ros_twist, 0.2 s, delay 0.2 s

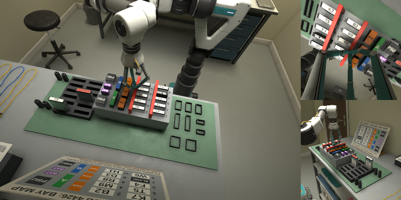R 441 -336 979, 1 7 -100, -3 -100 -7, 0, tips 0 -10 195, 4 -1 195, -4 -1 196. Base. Camera 870 -250 1538, -56 -1 -83, -16 98 10

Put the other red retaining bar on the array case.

twist: {linear: {x: 0.016, y: 0.010, z: -0.012}, angular: {x: -0.08, y: 0.00, z: 0.03}}
gripper: {position: 0.012}
thumb: {thumb_x: 0.000, thumb_y: 0.005, thumb_z: 0.001}
index: {index_x: -0.012, index_y: -0.006, index_z: -0.006}
middle: {middle_x: 0.017, middle_y: -0.010, middle_z: -0.008}
cmd_vel: {linear: {x: 0.000, y: 0.000}, angular: {z: 0.00}}
